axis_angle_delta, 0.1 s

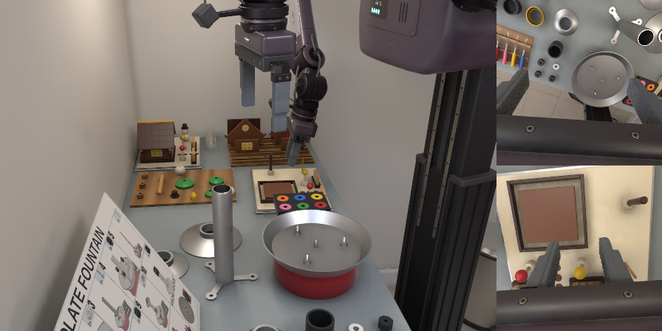R 191 -295 99, 24 -5 -97, -30 -95 -3, 43. L 473 170 427, 0 0 -100, 0 -100 0, 110. Base. Camera 741 803 665, -32 -84 -43, -93 36 0

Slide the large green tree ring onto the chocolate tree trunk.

right position: 4.5 -2.1 0.2; rotation: 0.13 0.61 -0.78 4.5; gripper: 7.2
left position: 0.1 0.0 0.0; rotation: -0.77 0.63 -0.13 0.1
base: 0.0 0.0 0.0
